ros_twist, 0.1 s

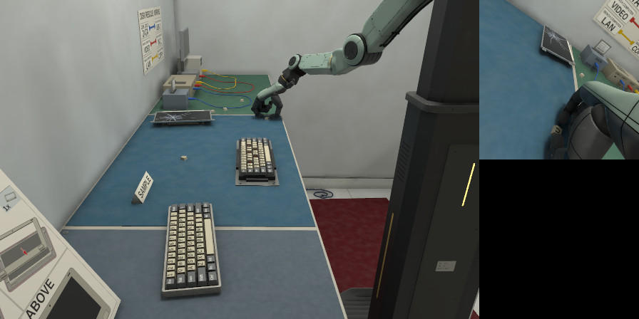R 621 395 2, 0 0 -100, 32 95 0, 10, tips 22 35 129, 23 77 131, 8 52 89, -13 48 80. Base. Camera -941 527 505, 91 -1 -41, -1 -100 0

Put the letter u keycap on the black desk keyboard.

twist: {linear: {x: 0.000, y: 0.000, z: 0.000}, angular: {x: 0.00, y: 0.00, z: 0.00}}
gripper: {position: 0.008}
thumb: {thumb_x: 0.000, thumb_y: 0.022, thumb_z: 0.000}
index: {index_x: 0.001, index_y: -0.019, index_z: 0.001}
middle: {middle_x: 0.000, middle_y: 0.000, middle_z: 0.000}
ring: {ring_x: 0.000, ring_y: 0.000, ring_z: 0.000}
cmd_vel: {linear: {x: 0.000, y: 0.000}, angular: {z: 0.00}}
